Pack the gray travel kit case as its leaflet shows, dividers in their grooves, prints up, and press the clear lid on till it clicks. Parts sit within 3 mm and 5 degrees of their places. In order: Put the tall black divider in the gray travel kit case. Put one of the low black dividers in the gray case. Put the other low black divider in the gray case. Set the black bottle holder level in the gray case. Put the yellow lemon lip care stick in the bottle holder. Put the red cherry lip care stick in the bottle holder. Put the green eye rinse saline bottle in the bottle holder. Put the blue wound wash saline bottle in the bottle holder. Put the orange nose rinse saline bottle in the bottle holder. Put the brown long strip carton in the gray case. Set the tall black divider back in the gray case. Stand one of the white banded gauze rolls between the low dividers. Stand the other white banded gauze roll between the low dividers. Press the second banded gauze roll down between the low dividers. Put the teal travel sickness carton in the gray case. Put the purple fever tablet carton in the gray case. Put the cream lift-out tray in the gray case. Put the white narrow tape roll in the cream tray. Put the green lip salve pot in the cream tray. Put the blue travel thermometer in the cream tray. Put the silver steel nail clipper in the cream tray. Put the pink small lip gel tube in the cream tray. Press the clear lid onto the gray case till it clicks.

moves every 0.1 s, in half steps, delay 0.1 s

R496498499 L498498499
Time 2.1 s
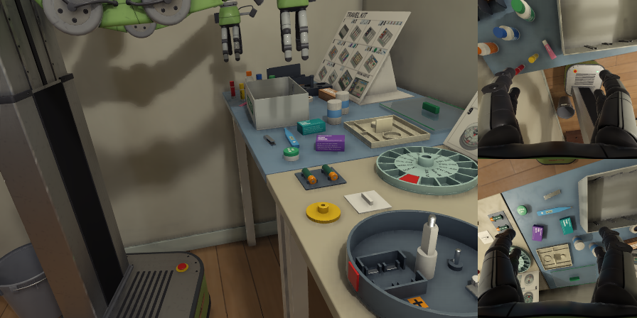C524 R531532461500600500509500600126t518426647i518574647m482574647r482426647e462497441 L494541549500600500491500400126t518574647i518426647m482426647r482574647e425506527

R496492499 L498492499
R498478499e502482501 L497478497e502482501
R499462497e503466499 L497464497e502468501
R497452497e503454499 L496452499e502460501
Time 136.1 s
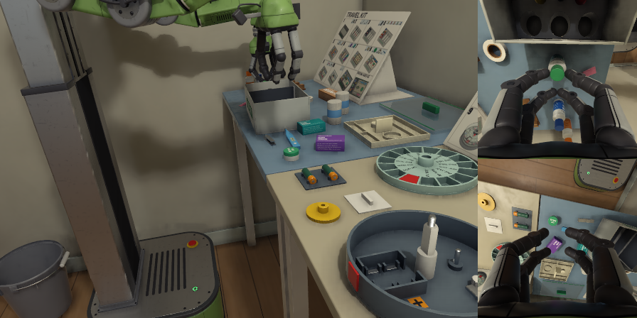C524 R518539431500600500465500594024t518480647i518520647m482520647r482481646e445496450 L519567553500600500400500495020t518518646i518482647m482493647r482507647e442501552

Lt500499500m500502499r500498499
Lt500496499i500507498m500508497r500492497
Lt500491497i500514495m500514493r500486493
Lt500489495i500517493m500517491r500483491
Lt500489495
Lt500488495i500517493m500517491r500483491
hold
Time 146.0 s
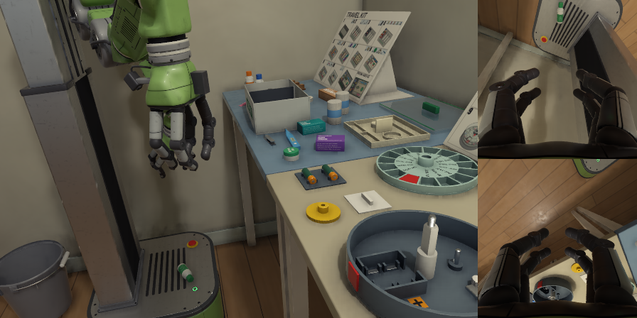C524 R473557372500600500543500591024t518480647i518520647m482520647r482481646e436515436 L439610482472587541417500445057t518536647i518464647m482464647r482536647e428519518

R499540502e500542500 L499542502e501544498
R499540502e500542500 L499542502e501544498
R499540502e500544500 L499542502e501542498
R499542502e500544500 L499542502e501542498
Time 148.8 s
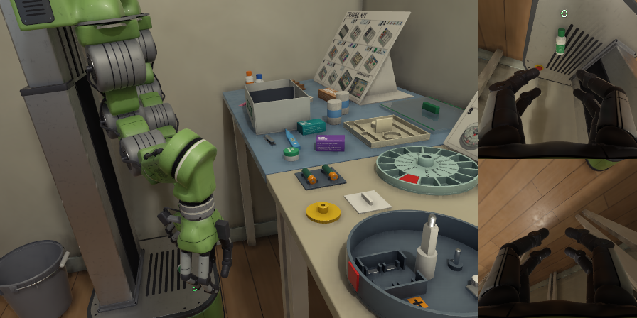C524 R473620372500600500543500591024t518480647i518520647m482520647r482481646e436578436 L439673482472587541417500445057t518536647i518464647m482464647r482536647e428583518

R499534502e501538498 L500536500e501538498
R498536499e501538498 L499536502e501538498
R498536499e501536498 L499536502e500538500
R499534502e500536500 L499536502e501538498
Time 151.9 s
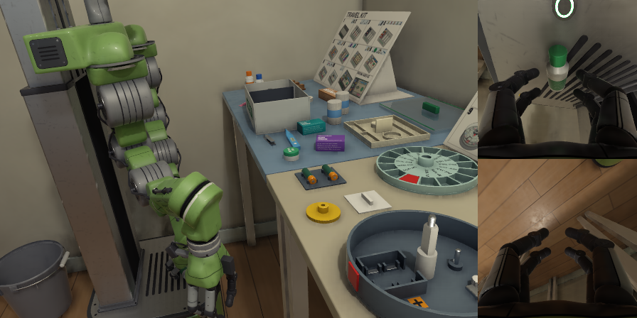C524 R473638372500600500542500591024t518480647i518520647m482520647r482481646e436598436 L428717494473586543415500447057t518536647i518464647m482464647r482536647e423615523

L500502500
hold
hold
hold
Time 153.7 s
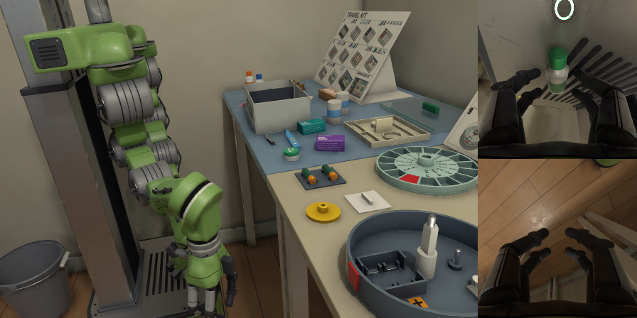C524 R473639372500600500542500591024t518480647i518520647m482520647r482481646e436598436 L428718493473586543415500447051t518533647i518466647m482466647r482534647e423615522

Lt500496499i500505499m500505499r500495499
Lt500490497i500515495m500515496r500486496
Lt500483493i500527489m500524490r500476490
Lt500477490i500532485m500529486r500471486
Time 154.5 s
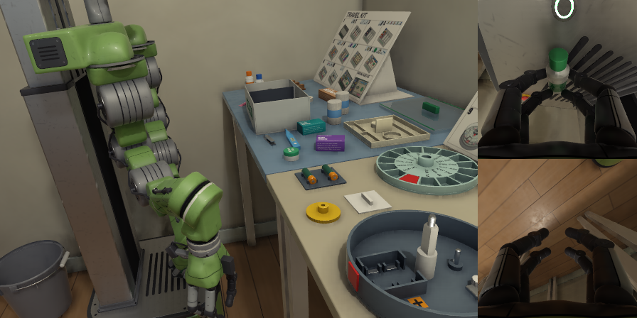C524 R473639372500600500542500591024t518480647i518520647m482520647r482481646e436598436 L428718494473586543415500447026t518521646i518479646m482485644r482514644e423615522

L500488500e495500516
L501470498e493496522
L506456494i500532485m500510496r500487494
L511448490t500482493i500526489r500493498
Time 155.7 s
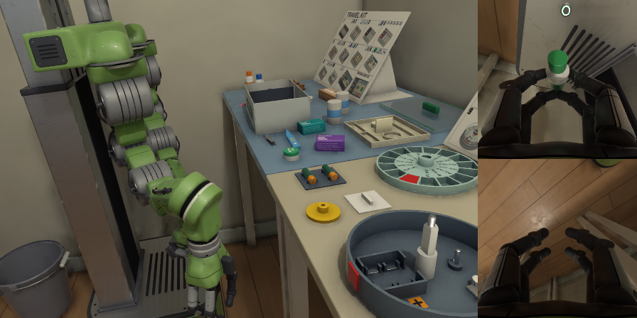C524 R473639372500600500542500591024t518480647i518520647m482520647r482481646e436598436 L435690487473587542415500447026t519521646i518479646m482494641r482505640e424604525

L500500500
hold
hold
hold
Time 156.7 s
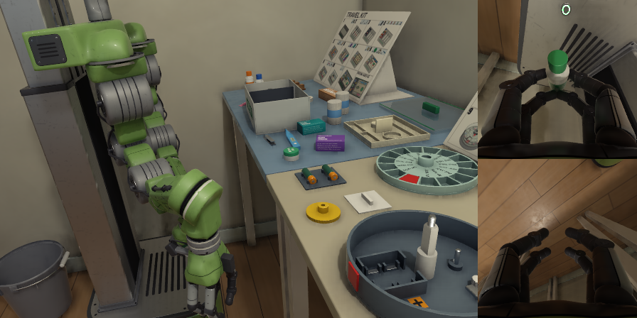C524 R473637372500600500542500591024t518480647i518520647m482520647r482481646e436596436 L435688487473586543415500447026t519521646i518479646m482494641r482505640e424602525

R499468502e500470500 L500468500e500468500
R499462502e500464500 L500462500e500462500
R499454502e500458500 L499456502e500458500
R499450502e501454498 L497450501t499479491i501530486e499454502
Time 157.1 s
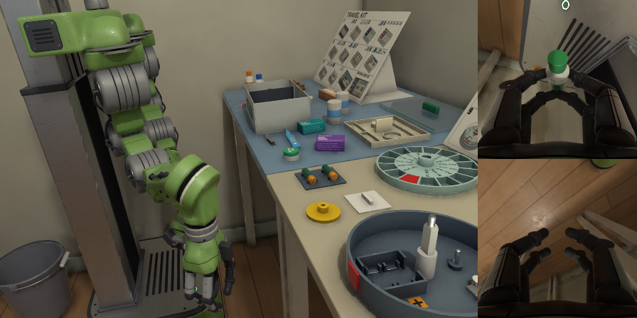C524 R473629372500600500542500591024t518480647i518520647m482520647r482481646e436589436 L435680487473586543415500447026t519521646i518479646m482494641r482505640e424596525

R499444502e501450498 L498444499i501530486e499450502
R499448502e501452498 L500448500i501530486e500452500
R497452501e500454500 L500454500i501530486e501454498
R497456501e500456500 L499456502i501530486e501454498
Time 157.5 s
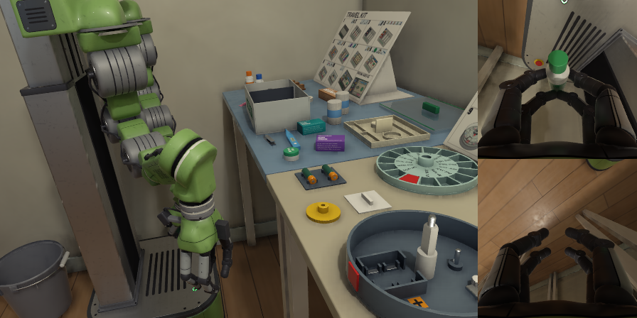C524 R473618372500600500543500590024t518480647i518520647m482520647r482481646e436578436 L435669487473586543415500447026t518521646i518479646m482494641r482505640e424585525

R500456500e500456500 L500456500i501530486e500454500
R499456502e500458500 L499458502i501530486e500458500
R499454502e500458500 L499456502i501530486e500458500
R499454502e500458500 L499456502i501530486e500456500
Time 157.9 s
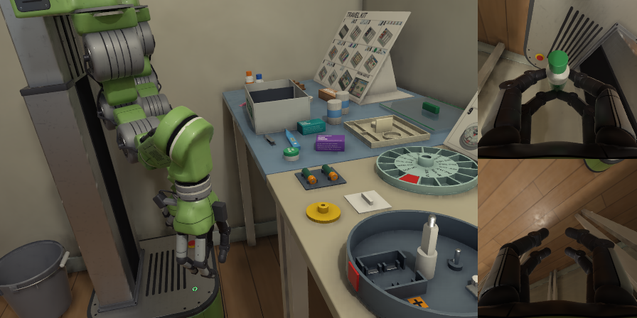C524 R473608372500600500543500591024t518480647i518520647m482520647r482481646e436569436 L435659487473586543415500447026t518521646i518479646m482494641r482505640e424576525

R499458502e500458500 L500458500i501530486e501458498
R499458502e500458500 L500456500i501530486e501458498
R499458502e500458500 L500458500i501530486e500458500
R499454502e501458498 L499456502i501530486e500456500
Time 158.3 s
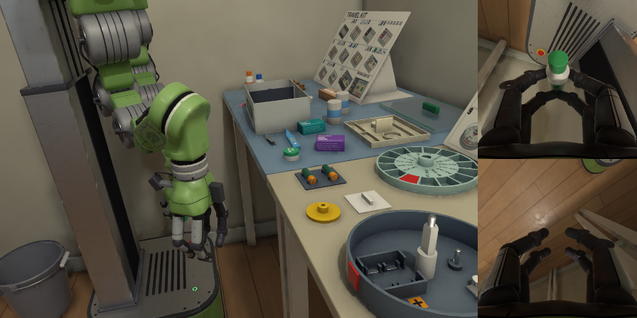C524 R473600372500600500543500591024t518480647i518520647m482520647r482481646e436560436 L435651487473586543415500447026t518521646i518479646m482494641r482505640e424566525

R499456502e501458498 L499458502i501530486e500456500
R499454502e501456498 L499456502i501530486e500456500
R499456502e500458500 L499456502i501530486e500458500
R499458502e500460500 L500458500i501530486e500458500
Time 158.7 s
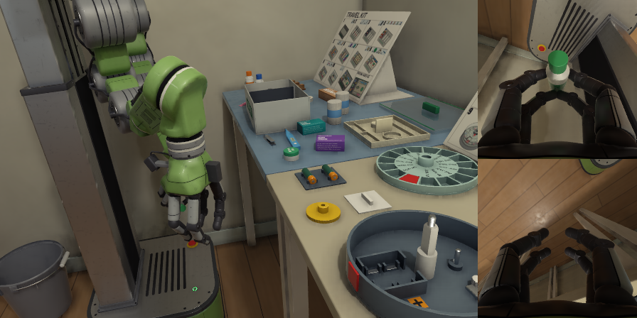C524 R473590372500600500543500591024t518480647i518520647m482520647r482481646e436550436 L435640487473586543415500447026t518521646i518479646m482494641r482505640e424557525

R499460502e500460500 L500460500i501530486e501460498
R499460502e501460498 L499460502i501530486e500460500
R497458501e501460498 L499460502i501530486e500460500
R497458501e501460498 L499460502i501530486e500460500
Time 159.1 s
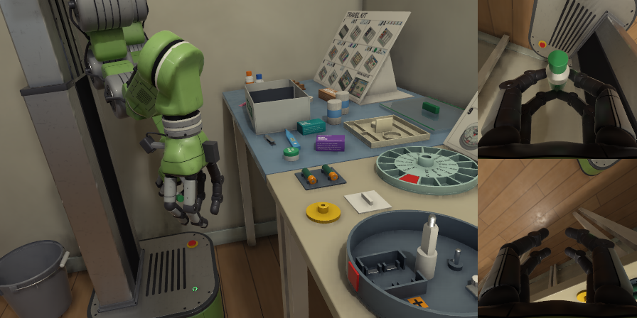C524 R473581372500600500542499591024t518480647i518520647m482520647r482481646e436541436 L435632487473586543415500447026t518521646i518479646m482494641r482505640e424548525

R499460502e500462500 L497460501i501530487e501460498
R499458502e501460498 L497458501i501530487e500458500
R499458502e501460498 L500458500i501530486e500458500
R499460502e500462500 L500460500i501530486e500462500
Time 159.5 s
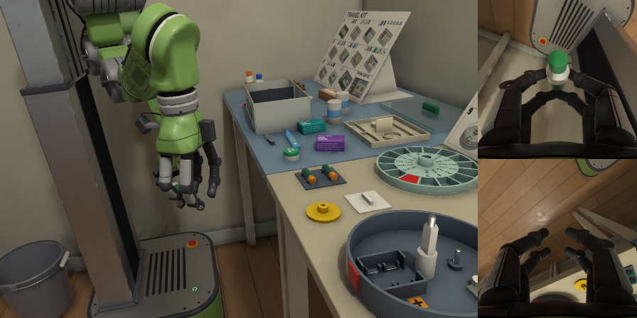C524 R473572372500600500542500591024t518480647i518520647m482520647r482481646e436533436 L435623487473586543415500447026t518521646i518479646m482494641r482505640e424539525

R499462502e500464500 L499464502i501530486e500464500
R499462502e500464500 L499464502i501530487e500464500
R499460502e501462498 L499460502i501530487e500462500
R499458502e501460498 L499458502i501530486e500460500
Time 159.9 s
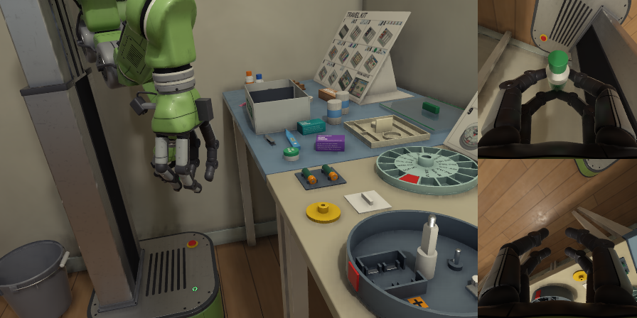C524 R473564372500600500542500591024t518480647i518520647m482520647r482481646e436525436 L435615487473586543415500447026t518521646i518479646m482494641r482505640e424531525

R499458502e500460500 L499460502i501530486e501460498
R499460502e500462500 L499462502i501530487r500490495e501460498
R499460502e500462500 L500460500i501530487e501460498
R497460501e500462500 L500460500i501530487e500462500
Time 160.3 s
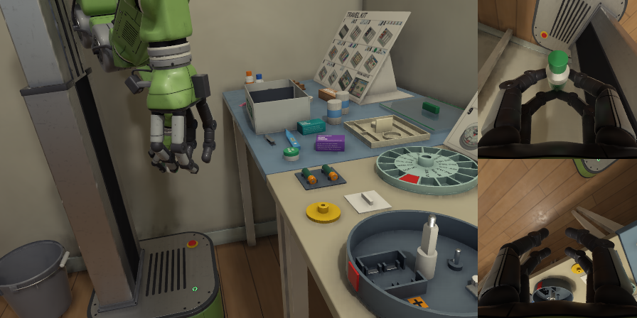C524 R473556372500600500542500591024t518480647i518520647m482520647r482481646e436516436 L435607487473586543415500447026t518521646i518479646m482494641r482505640e424523525

R497460501e500462500 L499460502i501530486e500462500
R498464503e500464500 L498464503i501530486e500462500
R499462502e500464500 L499462502i501530487e501462498
R499462502e501464498 L499464502i501530487e501464498
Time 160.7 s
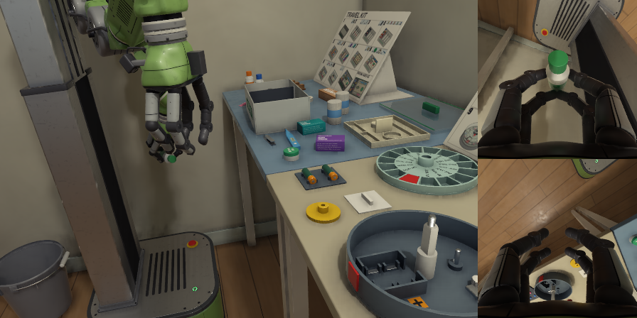C524 R473548372500600500542500591024t518480647i518520647m482520647r482481646e436508436 L435598487473586543415500447026t518521646i518479646m482494641r482505640e424514525

R499462502e500466500 L498464499i501530487e501464498
R499468502e500468500 L497470501i501530486e501468498
R499474502e499472502 L499474502i501530487e499470497
R498482503e499478502 L499482502i501529487e501476498
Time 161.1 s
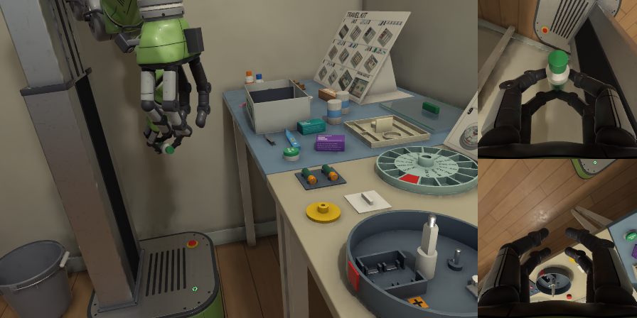C524 R473540372500600500542500591024t518480647i518520647m482520647r482481646e436500436 L435591487473586543415500447026t518521646i518479646m482494641r482505640e424507525

R498488503e499488502 L499488502i501530487e501486498
Li501530487e500496500
Li501530487
Li501529487
Li501529487
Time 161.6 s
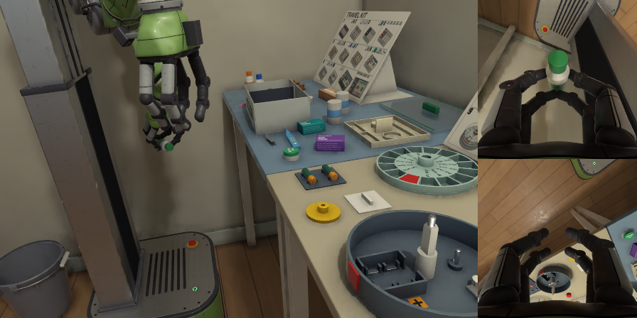C524 R473539372500600500542500591024t518480647i518520647m482520647r482481646e436497436 L435590487473586543415500447026t518521646i518479646m482494641r482505640e424504525

Li501529487
L504494500497500501500i501530487
L527476496491500504500i501530487
L551456490481500507500i501530487
L567442488476502508500i501529487
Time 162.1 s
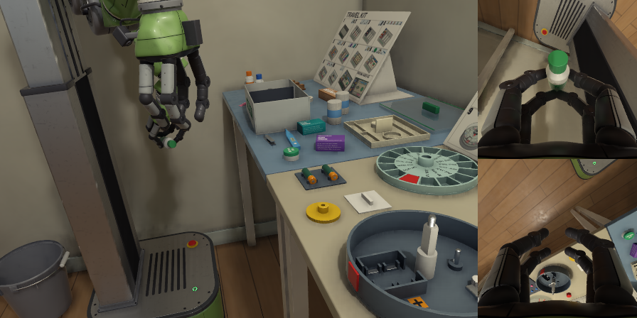C524 R473539372500600500542499591024t518480647i518520647m482520647r482481646e436497436 L439586486471588538415496447026t518521646i518479646m482494641r482505640e424503526

L576436489473502509500i501529487
L581430492473502509500i501529487
L579430496472502506500i501530487
L578430500472502503500i501530487
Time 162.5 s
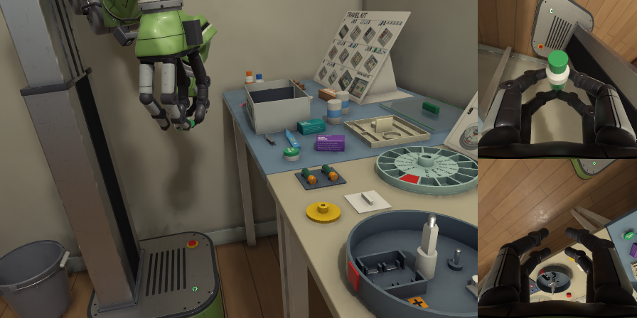C524 R473539372500600500542500591024t518480647i518520647m482520647r482481646e436497436 L456572483466592520416479450026t518521646i518479646m482494641r482505640e429498529

Re500498500 L578432504473502502500i501530487e525492513
Re500496500 L579434510473504502500i501529487e530498512
L582438517470504502500i501529487e535490513
Re500496500 L585442523469502500500i501529487e535488515
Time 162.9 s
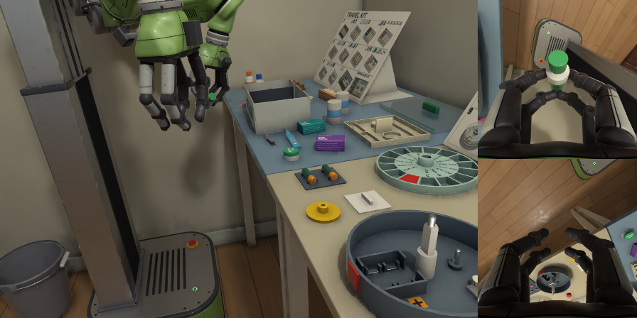C524 R473539372500600500543500591024t518480647i518520647m482520647r482481646e436497436 L473558484464593500415468458026t518521646i518479646m482494641r482505640e435495532

L587450531468502494500i501530487
L588456537468502491500i501530487
L586462543468502491500i501530487
L584468551468502491500i501529487
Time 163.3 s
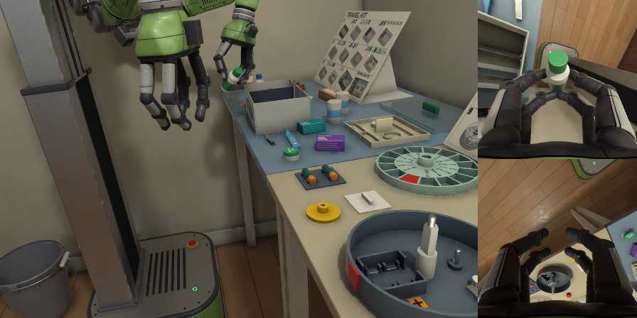C524 R473539372500600500542500591024t518480647i518520647m482520647r482481646e436496436 L493548490468592478413462468026t518521646i518479646m482494641r482505640e442493537

L581474559467502489500i501529487
L576478567469504485500i501529487
L572484574470504481500i501530487
L567488578470502481500i501530487
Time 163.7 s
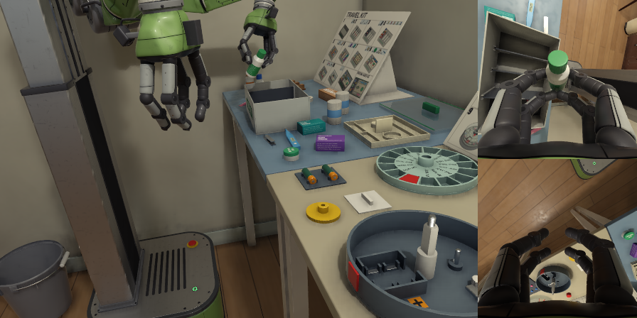C524 R473539372500600500542500591024t518480647i518520647m482520647r482481646e436496436 L511542503475587457409463480026t518521646i518479646m482494641r482505640e450493544

L562492582471502482500i501530487
L554498587475502479500i501529487
L546504588478500479500i501529487
L537510587481500478500i501529487
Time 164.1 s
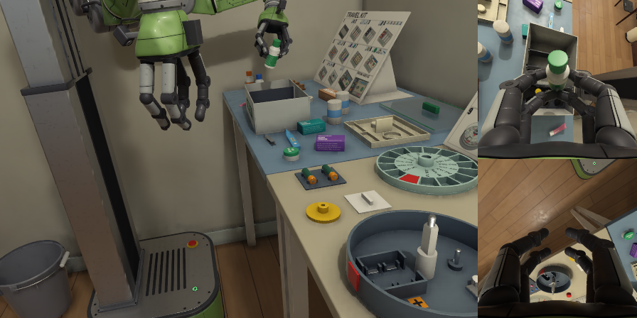C524 R473539372500600500542500591024t518480647i518520647m482520647r482481646e436496436 L524541520486579440404473488026t518521646i518479646m482494641r482505640e456495553

L528514587482502479500i501530487
L522516588483502478500i501530487
L520518588483502478500i501530487
L519524586483502478500i501529487
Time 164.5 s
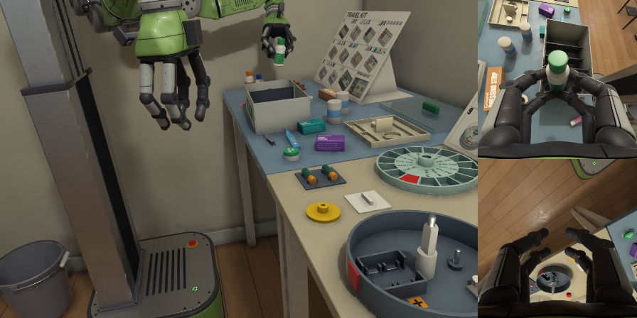C524 R473539372500600500542499591024t518480647i518520647m482520647r482481646e436496436 L531544537495572431401486492026t518521646i518479646m482494641r482505640e458498563

L516532576487500480500i501529487
L511546550491500487500i501529487
L504560524i501530487
L500566507i501530487
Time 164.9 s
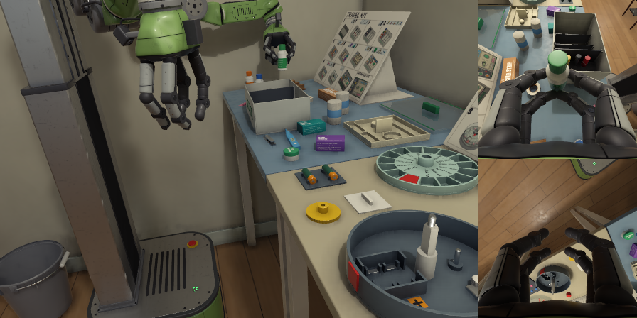C524 R473538372500600500542500591024t518480647i518520647m482520647r482481646e436496436 L535553553504564423400498494026t518521646i518479646m482494641r482505640e461501572

L497568501i501530487
L497566498i501529487
L497564498i501529487
L498550499i501529487
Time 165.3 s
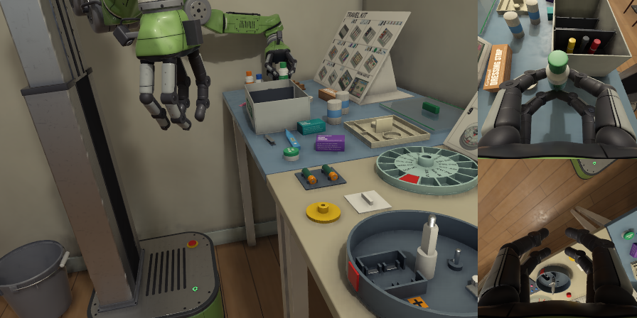C524 R473539372500600500542500591024t518480647i518520647m482520647r482481646e436496436 L535567553503564423400498494026t518521646i518479646m482494641r482505640e464504573

L497534501i501529487
L497514501i501530487
Li501530487
Li501530487
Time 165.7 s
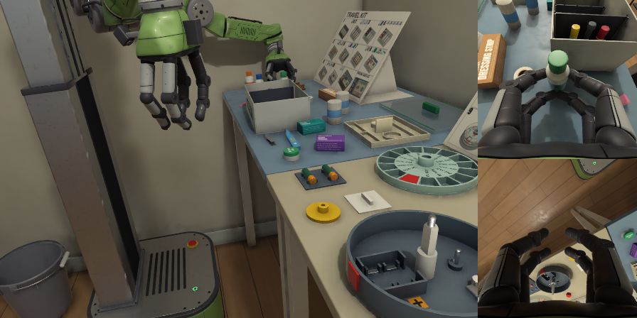C524 R473539372500600500542500591024t518480647i518520647m482520647r482481646e436496436 L535574553504564423400498494026t518521646i518479646m482494641r482505640e466506574

Li501529487
Li501529487
Li501529487
Li501529487
Li501530487
Li501530487
Li501530487
Li501529487
Li501529487
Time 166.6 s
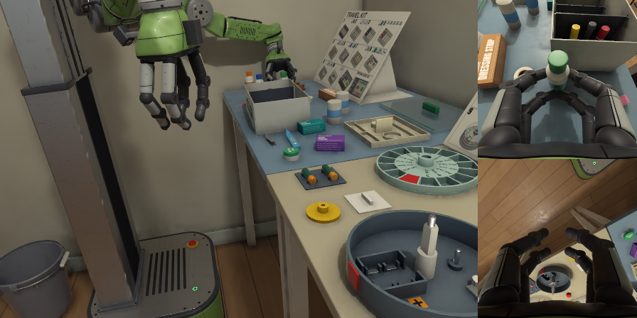C524 R473539372500600500542500591024t518480647i518520647m482520647r482481646e436496436 L535574553504564423400498494026t518521646i518479646m482494641r482505640e465506574

Li501529487
Li501529487
Li501530487
Li501530487
Li501530487
Li501529487
Li501529487
Li501529487
Li501529487
Li501530487
Li501530487
Li501529487
Li501529487
L497508501499500497500i501529487
L497524501496500495500i501529487
L497528501i501530487
L497520501i501530487
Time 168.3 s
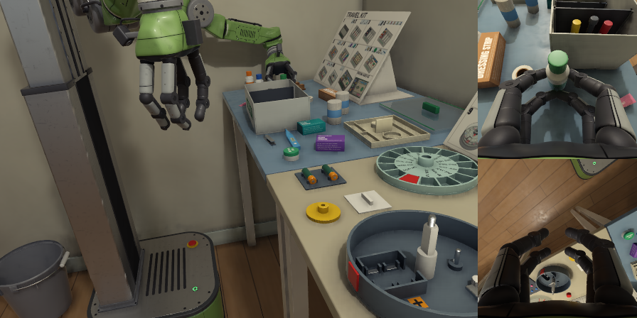C524 R473539372500600500542500591024t518480647i518520647m482520647r482481646e436496436 L535577553505563422400500494026t518521646i518479646m482494641r482505640e466507574

L498512499i501529487
Li501529487
Li501529487
Li501529487
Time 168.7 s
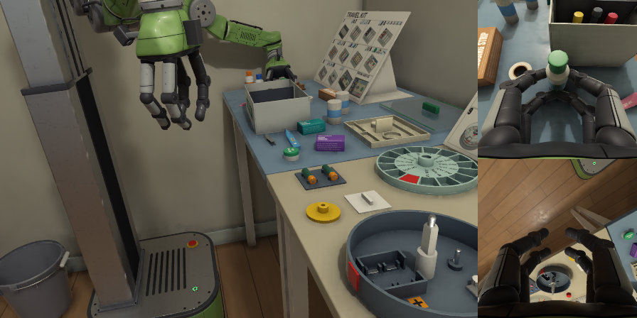C524 R473539372500600500542500591024t518480647i518520647m482520647r482481646e436496436 L535580553505563422400500494026t518521646i518479646m482494641r482505640e467507575

Lt500480492i501528488m500511495
L497498501498500499500t500490497i501514496m500506498r500495498
Lt500501500i500500501m500501500r500500501
Li500499500m500499500r500501500
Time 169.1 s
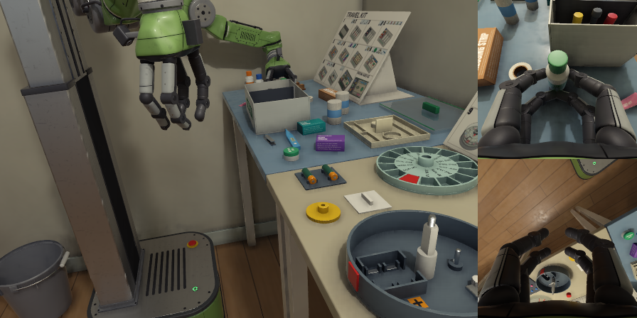C524 R473539372500600500542500591024t518480647i518520647m482520647r482481646e436496436 L535580553505562422400501494027t518521646i518478647m482494641r482505641e467507575

Lt500502500i500499500m500498500r500501500
Li500499499r500502499
Lt500503500i500498499m500497500r500503500
Lt500509500i500492499m500484503r500517503
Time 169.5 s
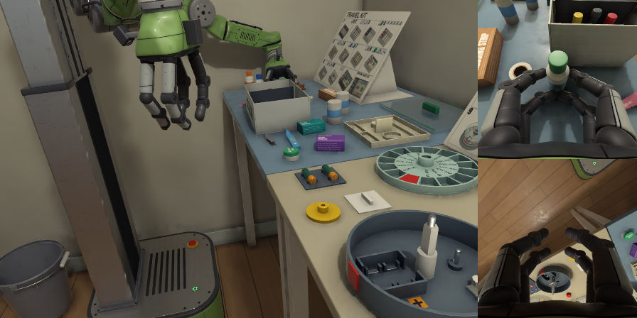C524 R473539372500600500542500591024t518480647i518520647m482520647r482481646e436496436 L535580553505562422400501494032t518524646i518476647m482492641r482507641e467507575

Li500492500m500481504r500520505
Lt500504500i500495500m500483504r500518504
Lm500490502r500511502
Lm500494501r500506501
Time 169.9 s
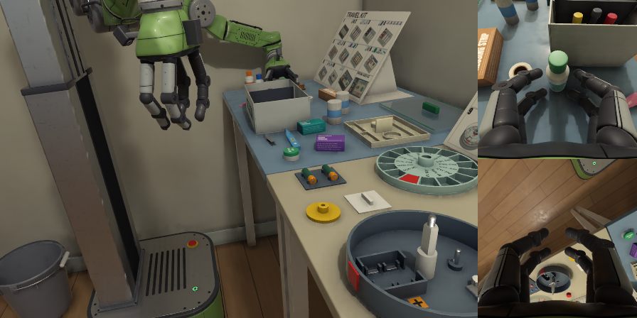C524 R473539372500600500542500591024t518480647i518520647m482520647r482481646e436496436 L535580553505562422400501494047t518532646i518469646m482473646r482527645e467507575

Lr500503501
hold
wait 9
L499488502509500501500
L499474502523500501500
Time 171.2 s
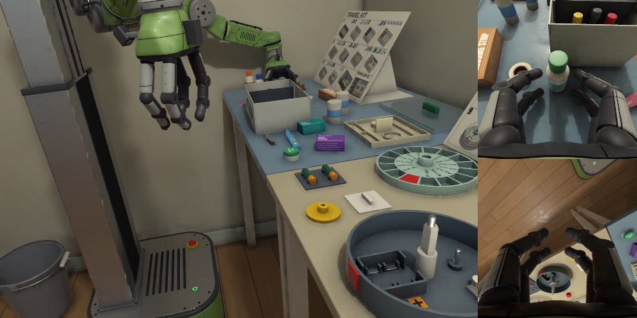C524 R473539372500600500542500591024t518480647i518520647m482520647r482481646e436496436 L535580553505562422400501494046t518531646i518469646m482469646r482531646e467507575

L497464501537500502500
L496464500543500504500
Re500498500 L497466498546500503500e477506462
L498470496546500503500e484506462
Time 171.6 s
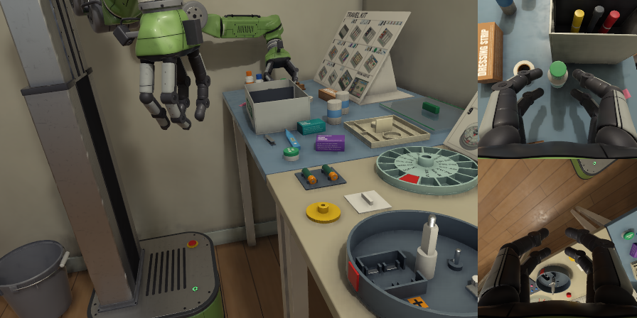C524 R473539372500600500543500591024t518480647i518520647m482520647r482481646e436496436 L535574553504579439400501493046t518531646i518469646m482469646r482531646e460508568

L499476497546500503500
L499480497547500504500
L499482497547500504500
L499484494546500503500
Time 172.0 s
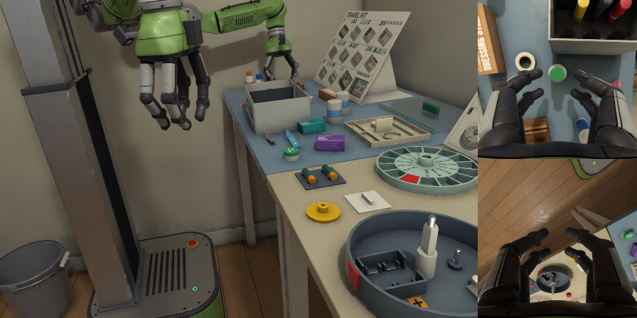C524 R473539372500600500542500591024t518480647i518520647m482520647r482481646e436496436 L534569554502595470400500493046t518531646i518469646m482469646r482531646e457509560

L498490496537502502500
L498494496527500503500
L498496499516500501500
hold
